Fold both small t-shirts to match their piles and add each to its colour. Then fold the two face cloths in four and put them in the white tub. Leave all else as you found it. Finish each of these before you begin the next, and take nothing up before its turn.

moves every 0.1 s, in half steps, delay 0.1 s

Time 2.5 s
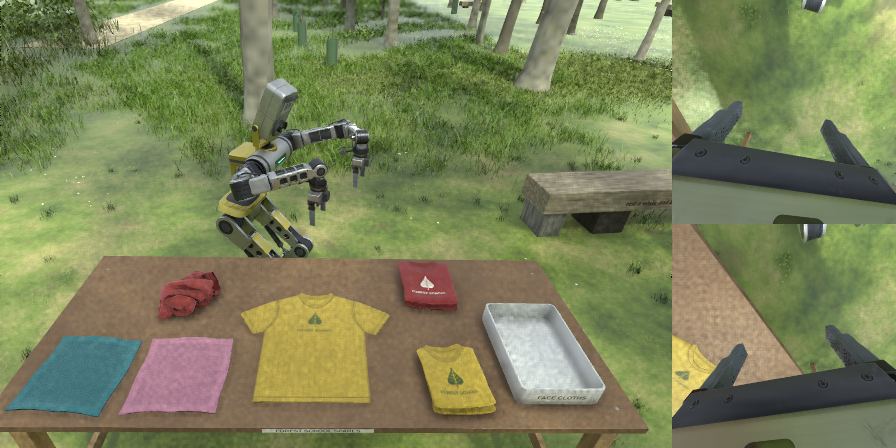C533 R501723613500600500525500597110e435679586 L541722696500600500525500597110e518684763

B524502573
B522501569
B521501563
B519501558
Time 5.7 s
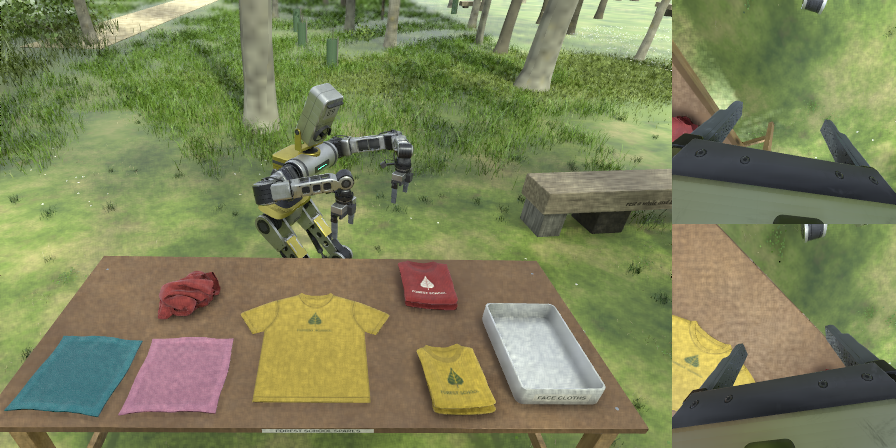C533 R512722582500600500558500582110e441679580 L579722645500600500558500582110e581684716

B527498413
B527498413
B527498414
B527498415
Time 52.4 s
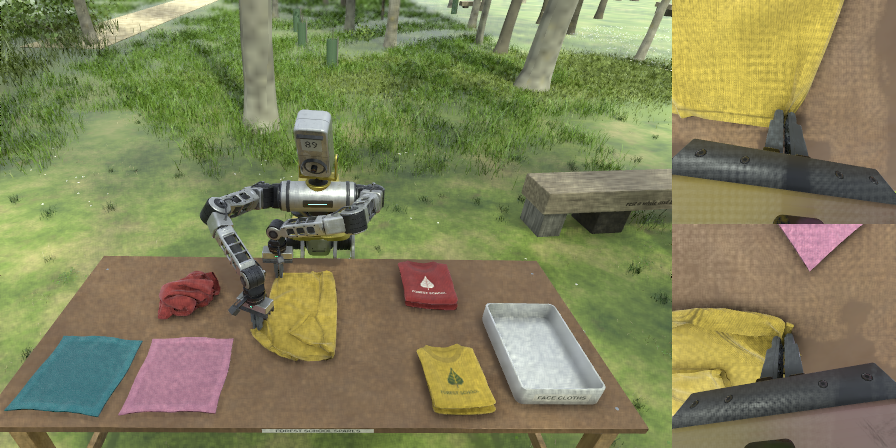C533 R447762494500600500409500540004e408684550 L457762561499600500400499498004e526688550

R507508498500500500500
L507506498
R502508501500500500490
hold
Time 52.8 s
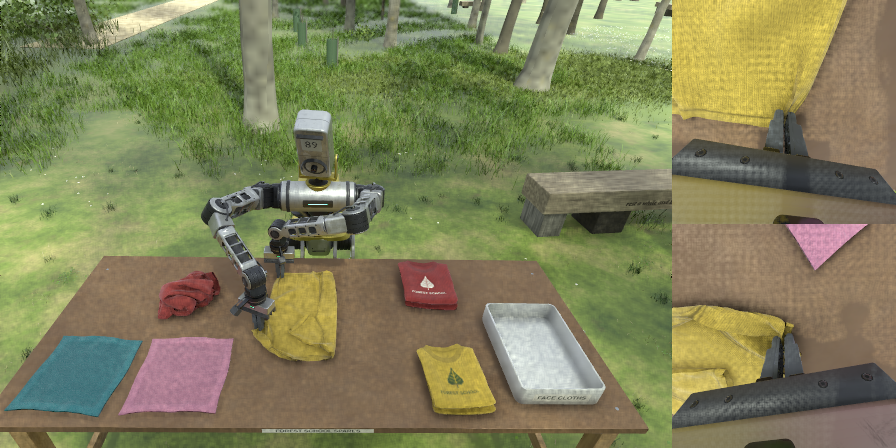C533 R448762494499600499409500541004e409684550 L458762561499600500400499498004e527687549

R501508503503500499500 L503508499
hold
hold
R502494501500494500500 L503502499501500503500
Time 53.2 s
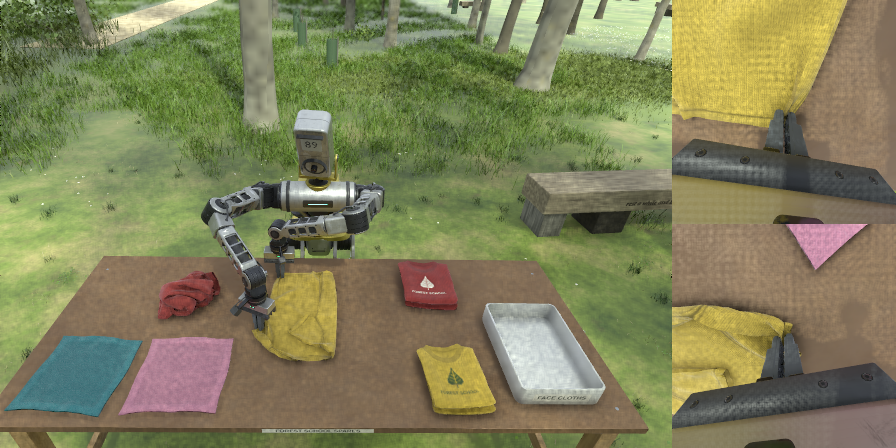C533 R448762494500600499409500540004e409684550 L458762561499600500400499498004e527687549

R506478500498490499500 L505496497500500506500
R511458499494484500500 L507486498500500513500
R517444499492480499500 L509478499499500516500
R523446499491476501500 L511478499500500519500
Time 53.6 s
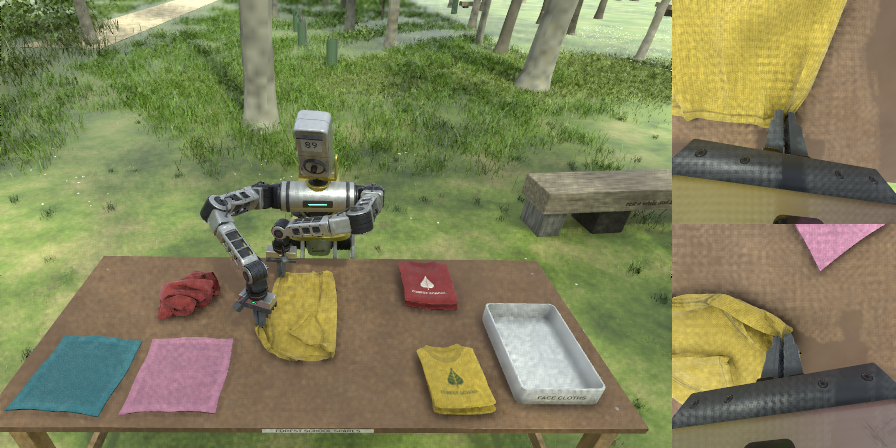C533 R451752494500600495404502528003e408680552 L459758561489599500401489498004e533686548

R530456499492476504500 L513480500499500521500
R539464498491476508500 L515484501499500521500
R544468500492478510500 L516484501500500519500
R549474499494478513500 L516488501500500519500
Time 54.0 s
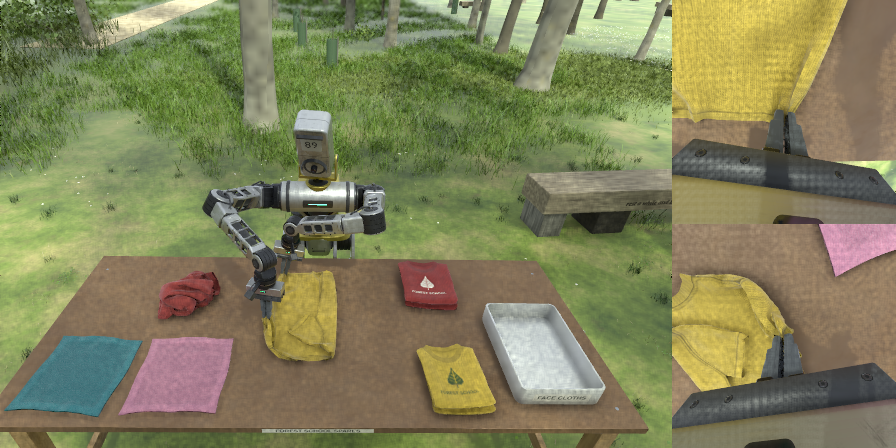C533 R458746494496599490401498514003e412675552 L462755561477597500403477498004e544686547

R549480499497478516500 L517490499500500519500
R549486499499478516500 L519494500500500519500
R547492499499480516500 L519496500500500519500
R542500499501480517500 L519500500500500519500
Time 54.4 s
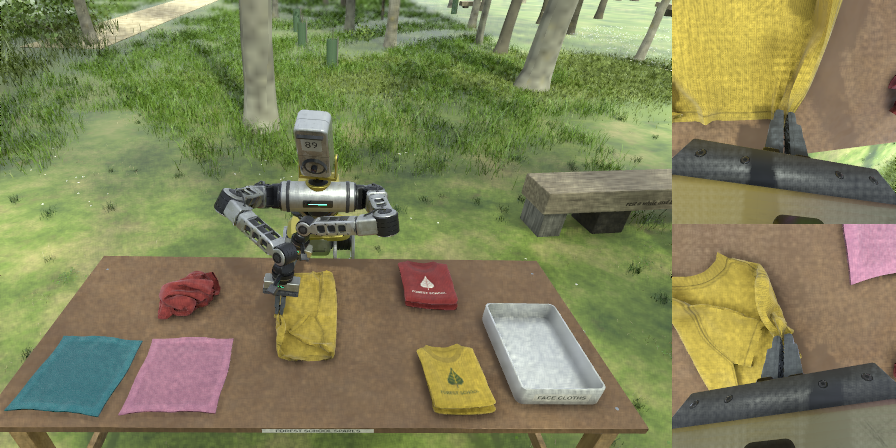C533 R468742494487598487401486498003e424673549 L466754561463593500407463498004e555688547

R540506500503480518500 L519502500500500519500
R540512499503482518500 L518504502500500519500
R540516499503482518500 L516506501498500518500
R540518500504482520500 L516508501499500516500
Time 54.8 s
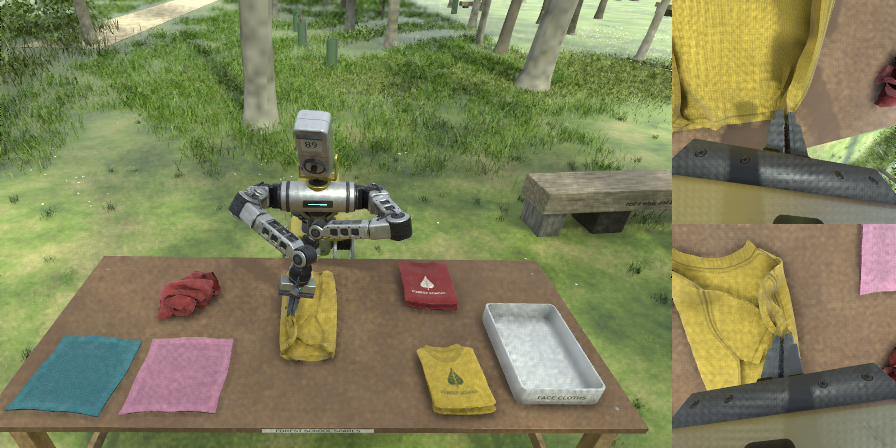C533 R478745493474596486406472483003e437676547 L470754561449586499414449498004e566692548

R538520500504482520500 L516508501501500517500
R537524497504482520500 L516508501500500519500
R536528499506484521500 L515510501499500521500e545526517
R536536499506484521500 L515512501499500521500e546532519
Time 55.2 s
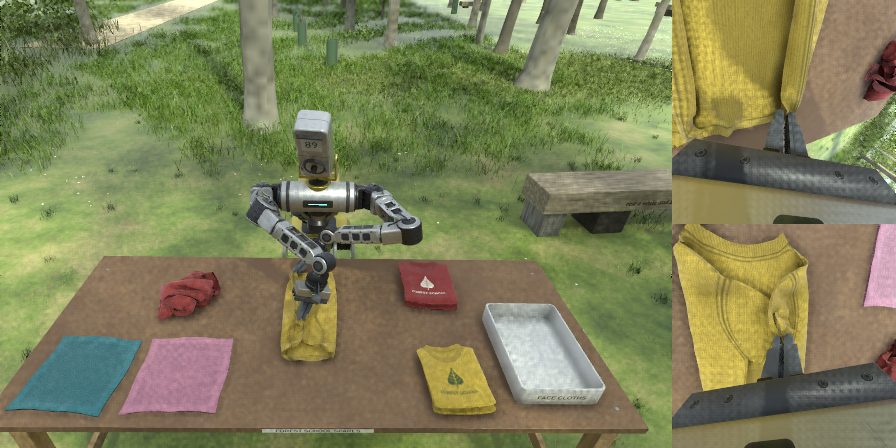C533 R486750493462591486414459470003e452682547 L473756561437578499422437498004e576698551

R534542499506484519500e562564504 L515514501500500519500e544536519
R526538498504488514500e546562500 L511514499499500515500e533530515
R517528499503494511500 L506510500499500510500
R508514501
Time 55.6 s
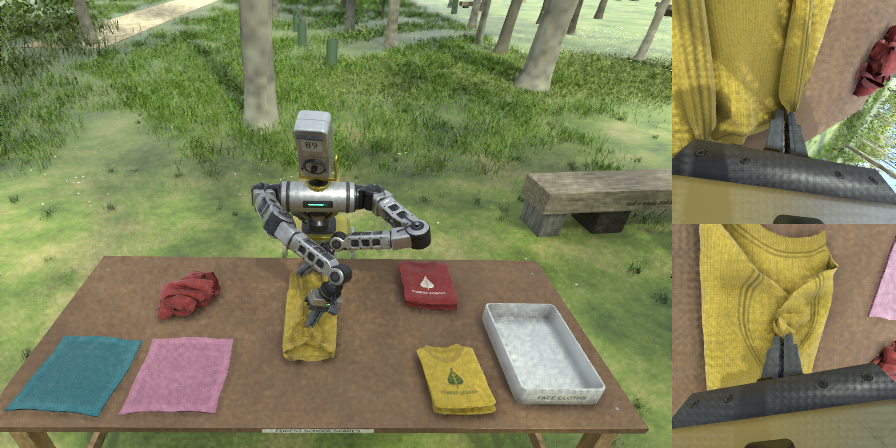C533 R491757493454588486420453463003e463694548 L475759561430572499428430499004e584704554

L502502501
R498500499500498500500
hold
hold
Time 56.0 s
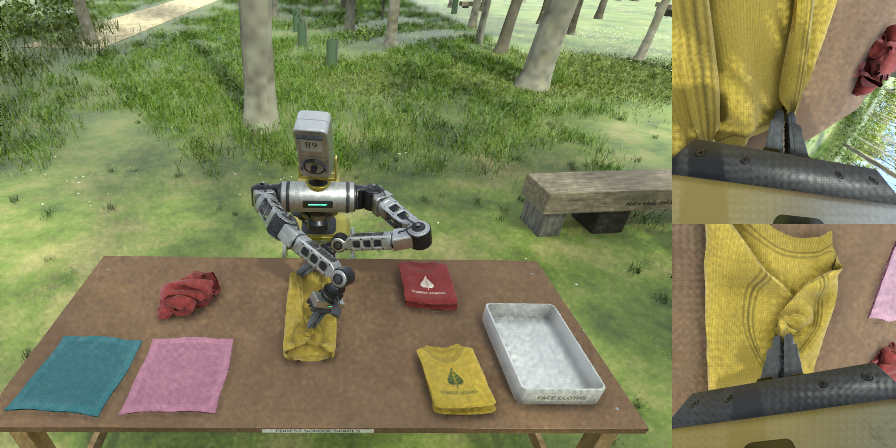C533 R491757493454587486421452462003e464695548 L475759562430571499429430499004e584705554

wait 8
R504500499501500492500 L502498501501500496500
R506498500502500482500 L504498499501500490500
R509496499501500473500 L506496500500500481500
R513498498500500468511 L509494499501500473510
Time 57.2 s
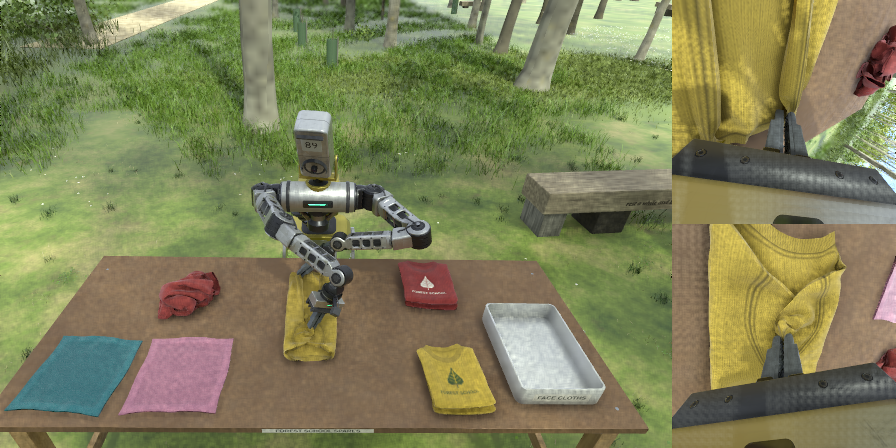C533 R492757493461591486417459462003e458692546 L476759561434575499425434498004e582701553

R513500498500502468500 L510496501500500466500
R511500497499502472517 L510498501501500465506e447446483
R516500497495506475500 L513498500502500463500
R525498495495510475500 L519496500502500463500
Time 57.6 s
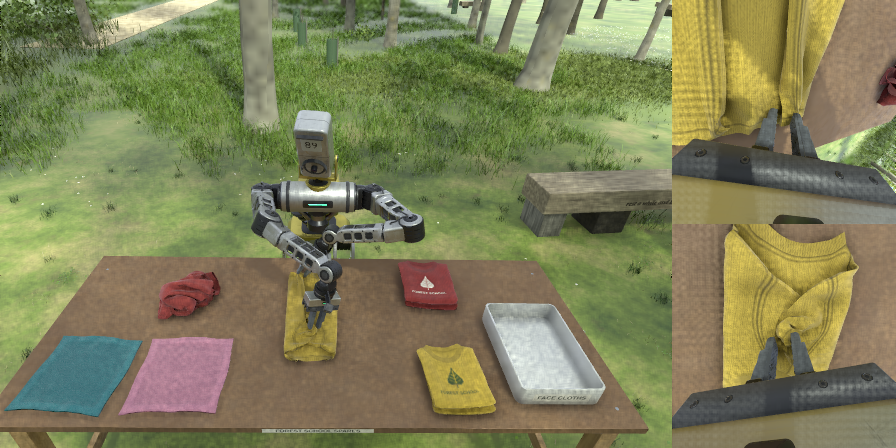C533 R495757492483597485409479465020e448689544 L479758562457590499410457498020e572690550

R548492495496512473500 L532492500499502464500
R564482498496512473500 L544482502498504468500
R548460507499504477500 L548462501496516480500
R515438513502492482504 L546446500494528492505
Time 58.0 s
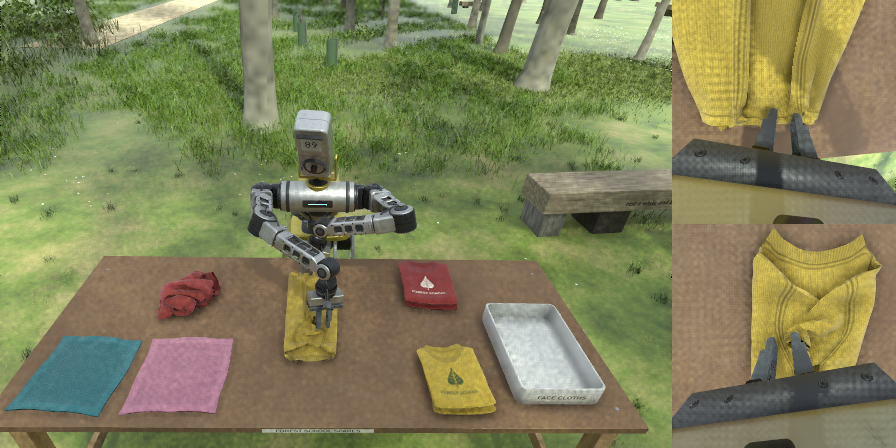C533 R506753492500599483404496471020e448689545 L487753562477597499403477503020e569682551

R490428518506482489500 L537446497492534498500
R480432523506476494504 L527452496491536501503
R473444525506472496500 L523460495492536504500
R468456525505470497503 L523466493492536504500
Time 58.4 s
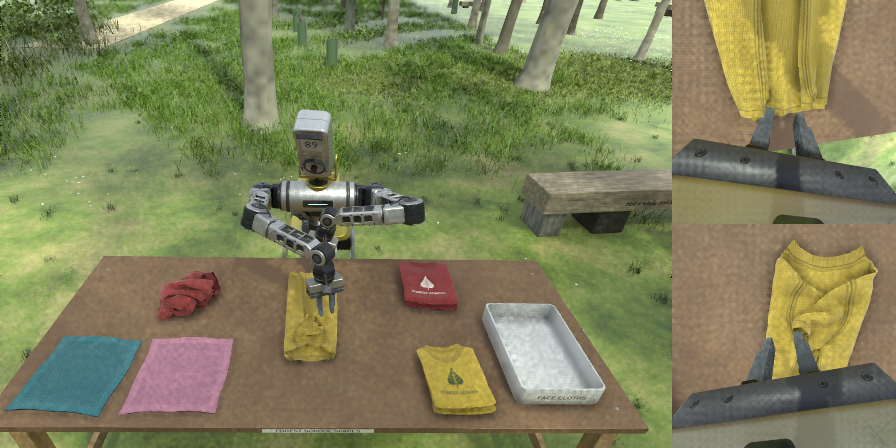C533 R503740496509599487409502459027e438682545 L493744561477597499406478526028e578680555

R465468529505470497500 L523474493491536503500
R460478533504470495500 L527478494491536503505
R451486539504470495500 L530480493491536503500
R444488543504470495505 L532480492491536503500
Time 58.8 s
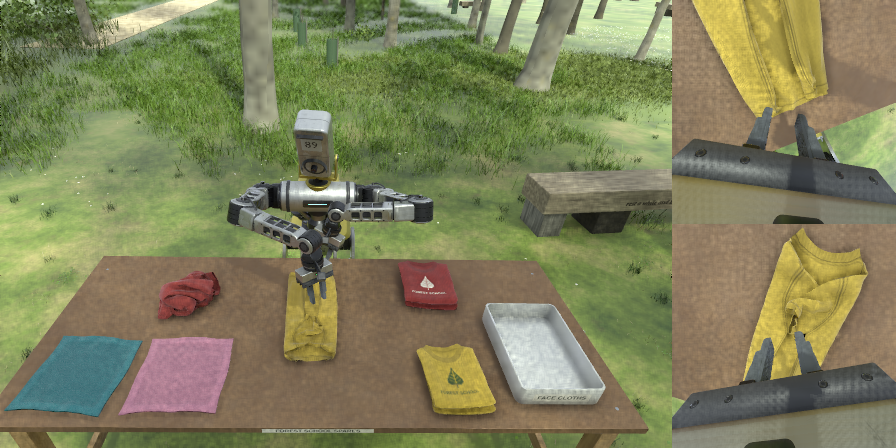C533 R495733503514599492421506440030e425679547 L498738560474597499417478551033e586681559

R439488545504468495500 L530482491491536503500
R436490548504468495500 L530484491491536503505e534508524
R438492553502468494500 L528488492489536503500e532506523
R441494557500466494504 L526490492489536503500
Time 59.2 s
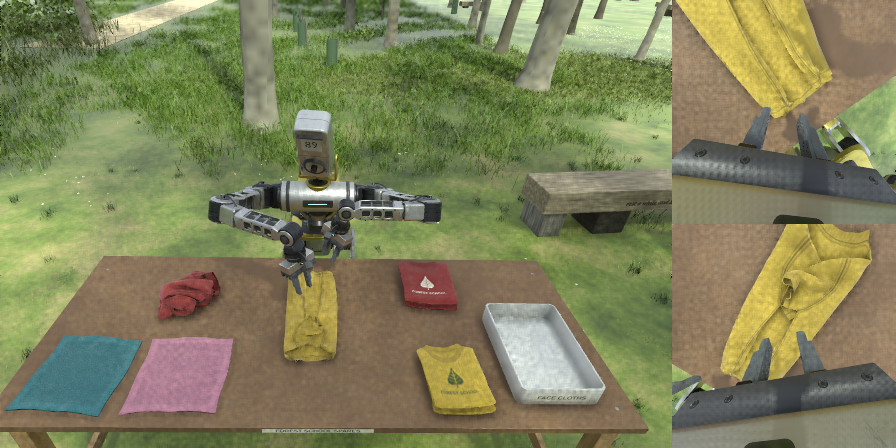C533 R480731514520598498439511421035e407680552 L506734557471596499437481575038e593683564

R450496557497466495500 L522492490489536503500
R458498558496466494500 L516494489489536503504
R467500561494466492500 L509498490489534503500
R475504563494466492504 L506500489489534503500
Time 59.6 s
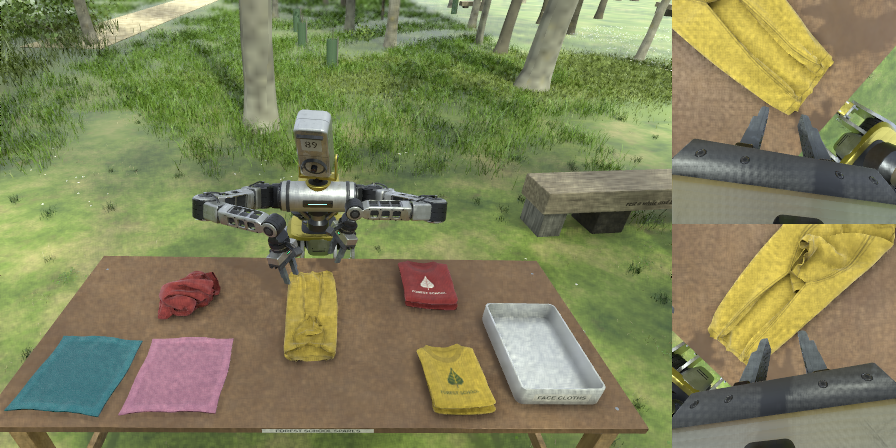C533 R472730525524597500459510409039e393683559 L509733556469595499456486589042e598686567

R483508566492466493500 L504502489489536503500
R486512569492464493500 L504506489489536503503
R487516572490464491500e458512537 L501508490489534503500
R489518572490466491500e460512537 L501510490489532503500
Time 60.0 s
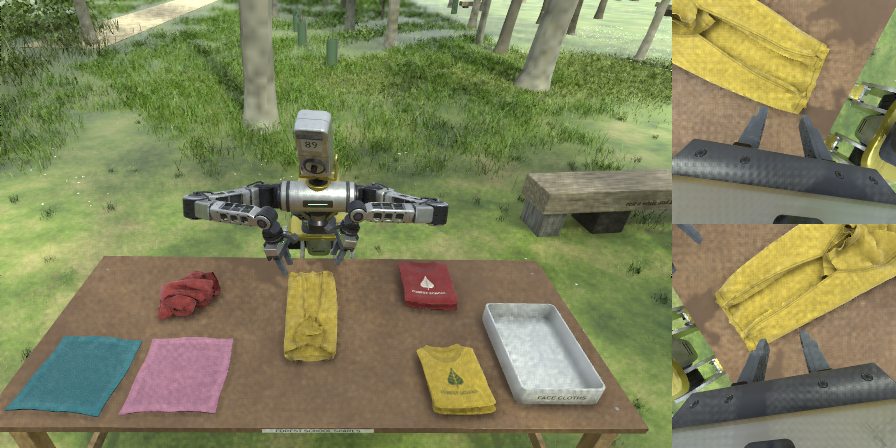C533 R468733542531595500487504401043e383687567 L510734553467594500484494599045e599690567

R493514559492474493500e472514527 L501508492489524501500
R497510541495482496503 L502506494493516502500
R499506521 L501504498497510501500
R500502506501498498500 L501502498
